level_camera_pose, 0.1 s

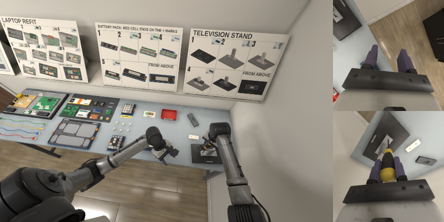R 244 716 260, 0 100 -1, -73 0 69, 29. L 9 729 182, 41 82 -41, -71 0 -71, 50. Base. Head 40 56. Camera 910, 0 83 56, 100 0 0
R561679315500600499427500569029 L502682295541582459429500429050 B500500500 E500500

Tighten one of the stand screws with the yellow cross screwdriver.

R562679315500600499468500595000
